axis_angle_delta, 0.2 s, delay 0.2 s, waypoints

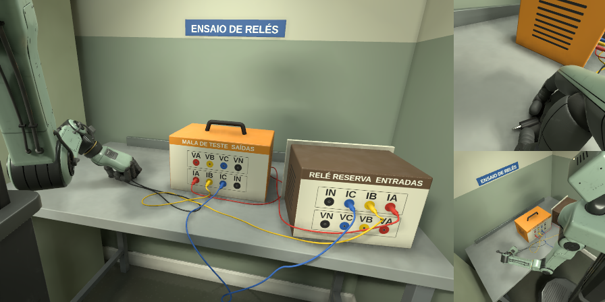R 609 36 847, 39 0 -92, -2 -100 -1, 13, tips 23 33 128, 24 78 130, 8 52 90, -14 48 80. Base. Camera -319 -316 1271, 95 -4 -31, -3 -100 4

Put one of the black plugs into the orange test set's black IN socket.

position: 0.0 -0.1 -0.3; rotation: -0.03 0.75 -0.66 1.0; gripper: 0.6; thumb: -0.1 0.5 0.0; index: 0.0 -0.7 0.0; middle: 0.0 0.0 -0.1; ring: 0.0 0.0 0.0
base: 0.0 0.0 0.0
